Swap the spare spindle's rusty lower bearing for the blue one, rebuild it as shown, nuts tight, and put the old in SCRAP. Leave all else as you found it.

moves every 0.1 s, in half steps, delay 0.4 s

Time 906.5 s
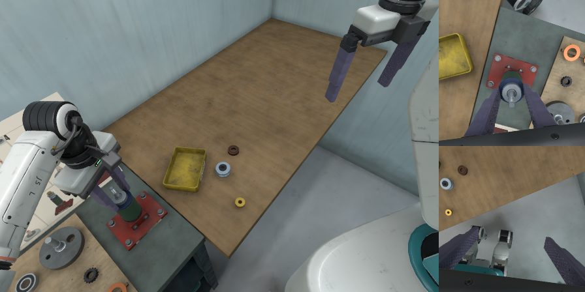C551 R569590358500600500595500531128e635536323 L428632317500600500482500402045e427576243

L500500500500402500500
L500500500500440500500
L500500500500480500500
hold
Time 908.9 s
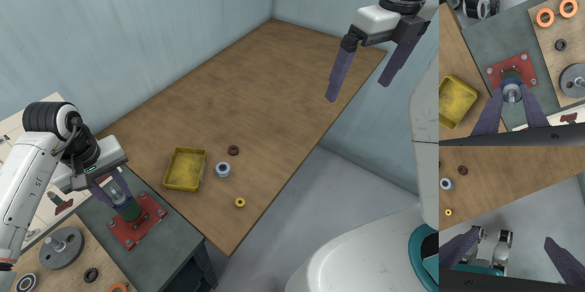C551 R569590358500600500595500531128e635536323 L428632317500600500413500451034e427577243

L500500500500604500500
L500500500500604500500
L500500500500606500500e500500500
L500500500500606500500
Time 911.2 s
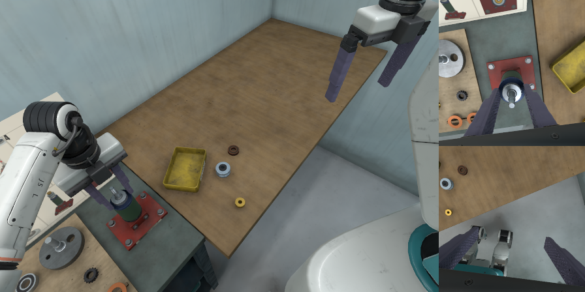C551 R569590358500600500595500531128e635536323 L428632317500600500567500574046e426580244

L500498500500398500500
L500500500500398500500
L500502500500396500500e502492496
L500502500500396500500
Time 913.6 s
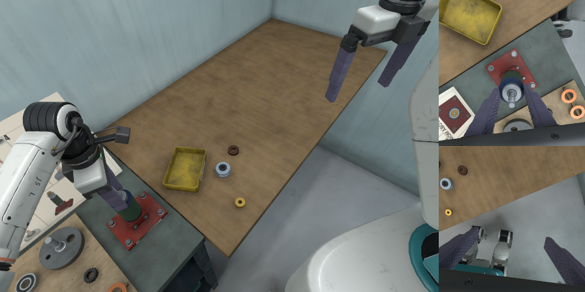C551 R569590358500600500595500531128e635536323 L428632317500600500552500415046e427575243

L500500500500500500460
L500500500500500500460
L500500500500500500460
L500500500500500500460
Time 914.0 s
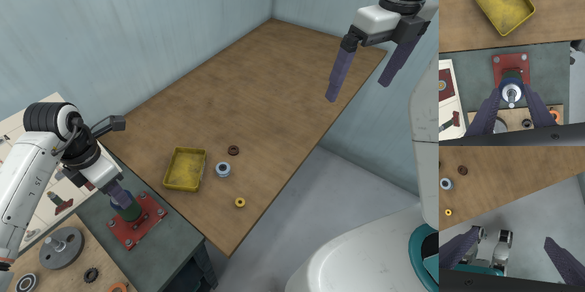C551 R569590358500600500595500531128e635536323 L428632317500600500579500438046e427575243

L500500500500500500490
L500500500500500500490
L500500500500508500490
L500500500500544500500
L500500500500582500500e500498502
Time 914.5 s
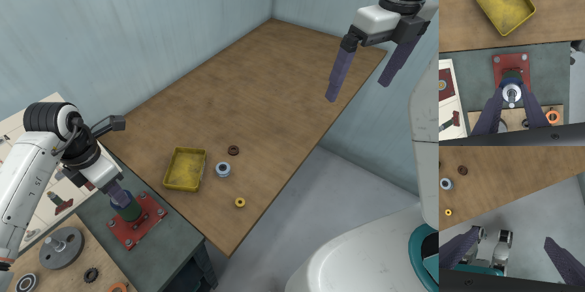C551 R569590358500600500595500531128e635536323 L428632317500600500579500438035e427575243

L500500500500598500500
L500500500500600500500
L500500500500600500500
L500500500500600500500
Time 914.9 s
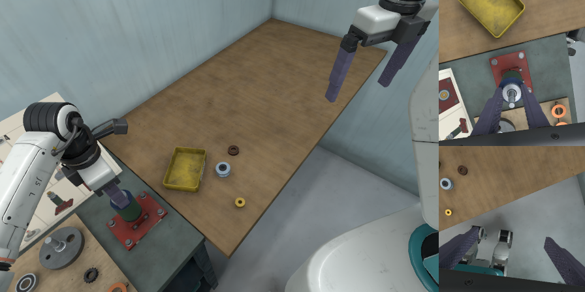C551 R569590358500600500595500531128e635536323 L428632317500600500554500416035e427575243

L500500500500600500500e500500504
L500500500500602500500
L500500500500602500500
L500500500500600500500
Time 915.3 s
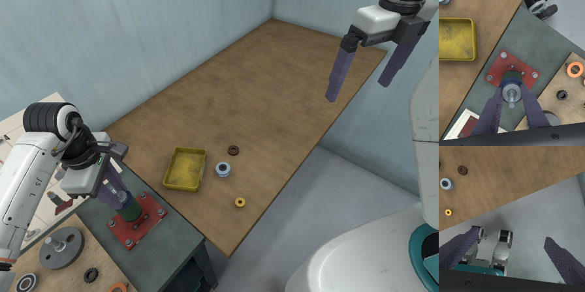C551 R569590358500600500595500531128e635536323 L428632317500600500490500401035e427576243

L500500500500600500500e500500500
L500500500500602500500
L500500500500602500500
L500500500500600500500
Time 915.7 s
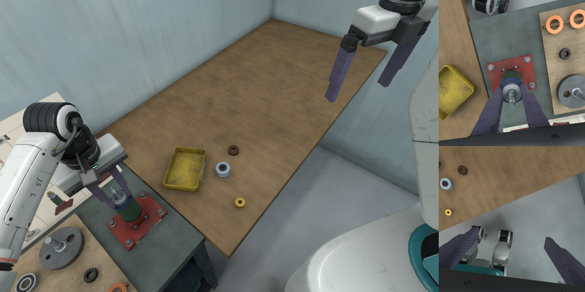C551 R569590358500600500595500531128e635536323 L428632317500600500423500437035e426577243

L500500500500600500500e500500500
L500500500500600500500
L500500500500602500500
L500500500500600500500
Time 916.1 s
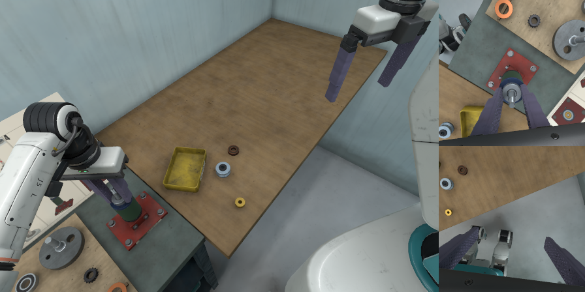C551 R569590358500600500595500531128e635536323 L428632317500600500400500509035e426578243

L500500500500594500500e500500500
L500500500500588500500
L500500500500576500500
L500500500500566500500
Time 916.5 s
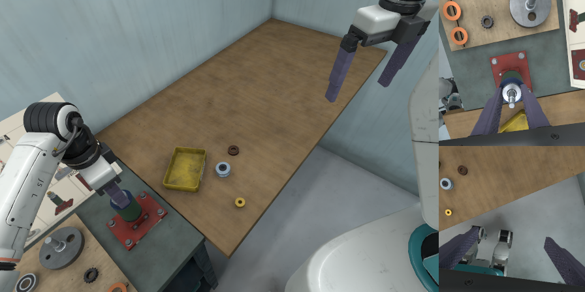C551 R569590358500600500595500531128e635536323 L428633317500600500443500582035e426579243

L500500500500558500500
L500500500500554500500e502494498
L500500500500552500500
L500500500500550500500
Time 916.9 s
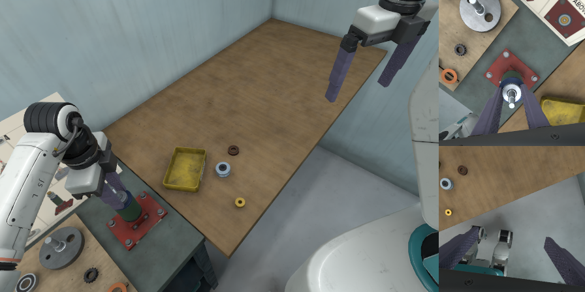C551 R569590358500600500595500531128e635536323 L428633317500600500493500600035e426579244

L500500500500550500500
L500500500500548500500
L502500500500530500500
L500500500500512500500
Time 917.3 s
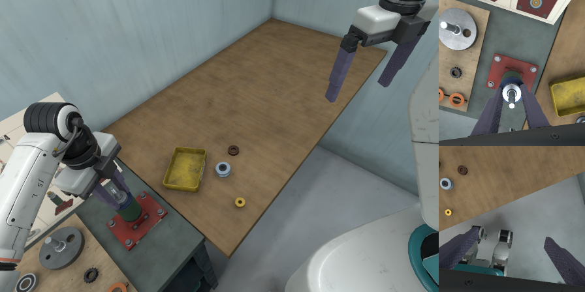C551 R569590358500600500595500531128e635536323 L428633317500600500532500595035e426579243

L500500500
hold
L500500500500502500519
hold
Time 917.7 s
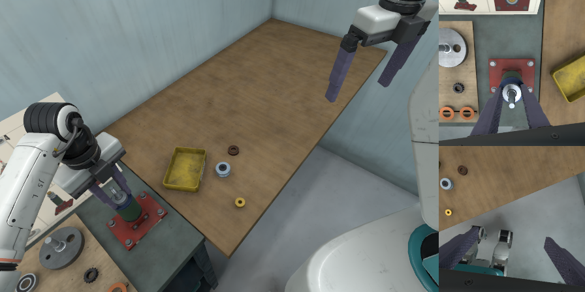C551 R569590358500600500595500531128e635536323 L428633317500600500555500584035e426579243

hold
hold
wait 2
L500496500
L500482500
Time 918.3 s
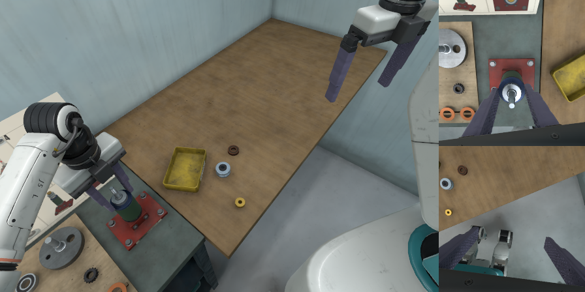C551 R569590358500600500595500531128e635536323 L428633317500600500556500583054e426579243

L500466500
L500448500
L500436500500502500500
L502440500500504500500
L504452502498504500500
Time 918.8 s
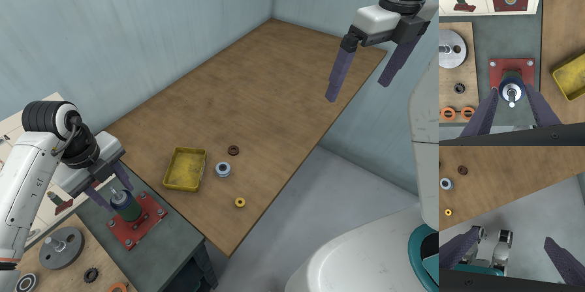C551 R569590358500600500595500531128e635536323 L428631317500600500556500583054e426579244

L519462512500504500500e510472519
L537474522500504500514
L547484529500504500500
L556490534500504500500
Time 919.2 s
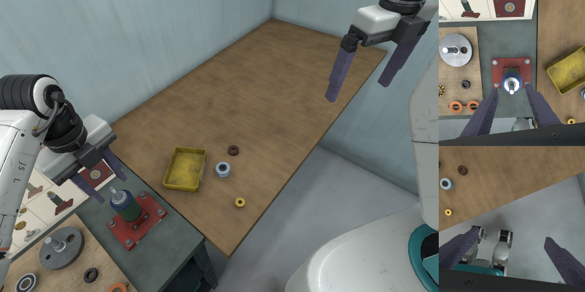C551 R569590358500600500595500531128e635536323 L428618317500600500557500582054e427575246

L567496541500504500500
L579502546500504500500
L586508551500504500500e526474554
L588514553500504500500e530474555
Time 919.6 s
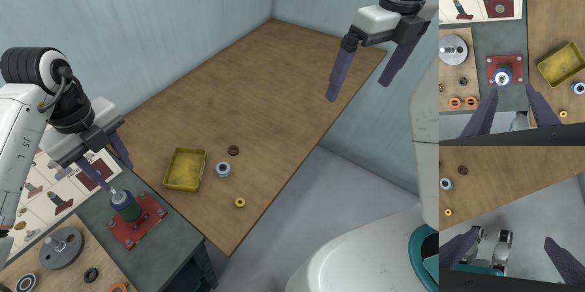C551 R569590358500600500595500531128e635536323 L435612322500600500560500580055e429570251

L588522551500504498500e530484557
L586528551502504498500e531492559
L582538549502504500500e533496559
L580546548502504500500e535502559
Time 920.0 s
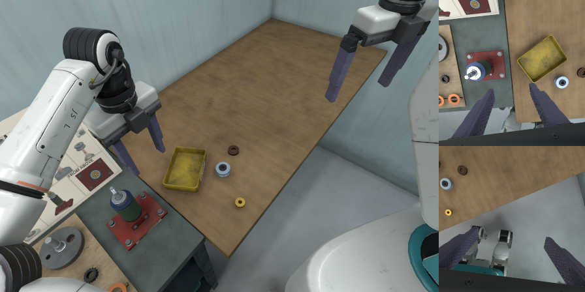C551 R569590358500600500595500531128e635536323 L452612332499600500562501578068e434564262

L573556544502504498500e532510555
L567564541502504498500
L556576534
L547586527500502500500
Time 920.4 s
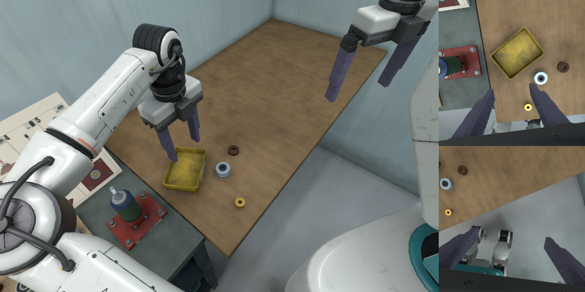C551 R569590358500600500595500531128e635536323 L471619343499600500565501576068e441562276

L532588519
L517584512e504532522
L507564505e499522510
L502540502e496514502
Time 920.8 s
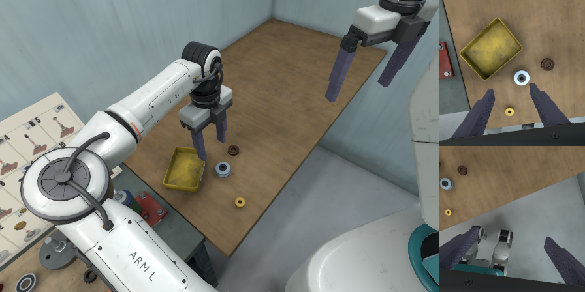C551 R569590358500600500595500531128e635536323 L487636353500600500567501575068e450567291

L500520500e496510500
Le498502498
hold
hold
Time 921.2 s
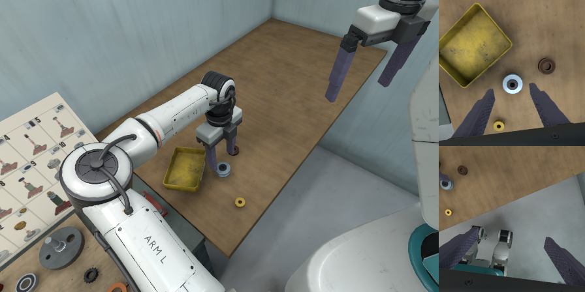C551 R569590358500600500595500531128e635536323 L491651356499600499567501574068e450572294

L500512500
L500528500
L500544500
L500548500
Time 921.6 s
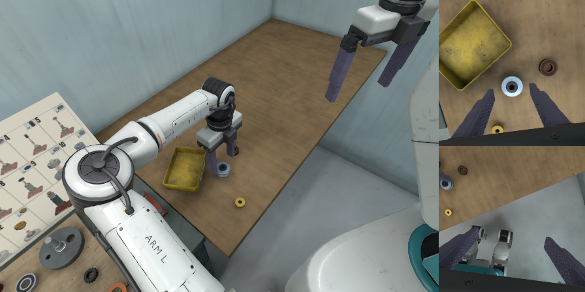C551 R569590358500600500595500531128e635536323 L491653356500600500567500574068e450573294

L500540500
L500526500
L500512500
L500504500
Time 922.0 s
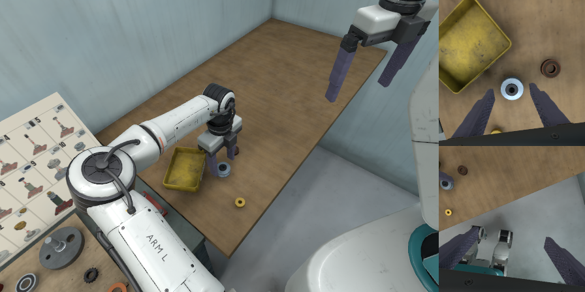C551 R569590358500600500595500531128e635536323 L491660356500600499567501574068e450577296

hold
L500500500502500500460
L500500500500500500460
L500500500500500500460
